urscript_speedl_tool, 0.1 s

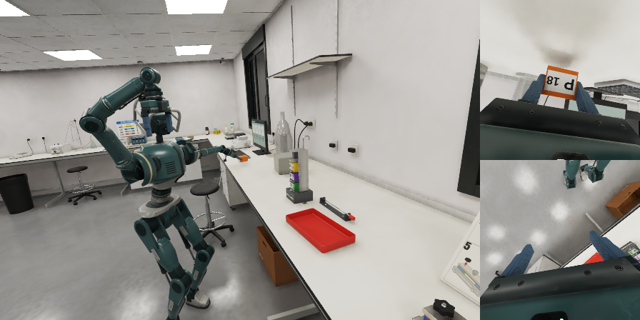R -331 71 902, 0 100 0, 38 0 93, 110. L -49 500 2091, 74 60 30, -37 0 93, 56. Base. Camera 1463, -2 24 97, 100 9 0

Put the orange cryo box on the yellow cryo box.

speedl(in_tool([0.000, 0.000, 0.000, 0.00, 0.00, 0.00]), a=5) # right
rq_move(0) # right
speedl(in_tool([-0.069, -0.176, -0.093, 0.04, 0.02, 0.03]), a=5) # left
rq_move(153) # left
set_base([0.000, 0.000, 0.00])
